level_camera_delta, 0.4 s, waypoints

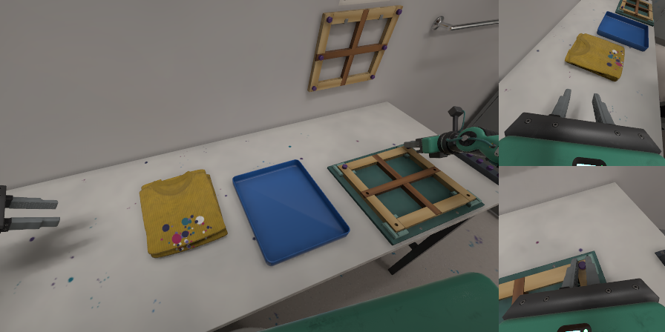R 574 525 609, -16 67 73, 97 -1 22, 14. L -434 429 267, 61 68 42, 57 -1 -82, 43. Base. Camera 572, 0 72 69, 100 0 0

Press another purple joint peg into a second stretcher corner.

R499517500498500500486 L500500501500500500500 B500500500
